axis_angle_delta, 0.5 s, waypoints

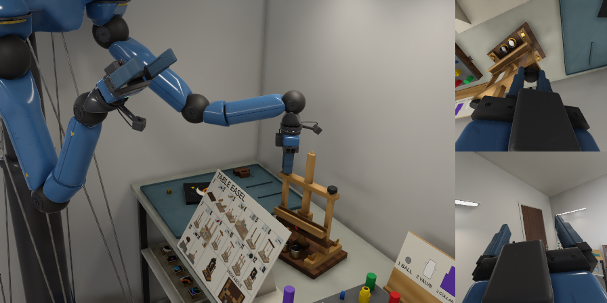R 527 -279 731, 80 -11 59, -14 -99 0, 94. L 670 312 283, 0 0 -100, -36 93 0, 28. Base. Camera 1005 -1078 943, -34 85 -40, 92 38 3

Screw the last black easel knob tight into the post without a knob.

right position: 0.0 0.1 -0.1
left position: -0.1 0.0 -0.2; rotation: 0.00 0.00 1.00 11.5; gripper: 3.9
base: 0.0 0.0 0.0
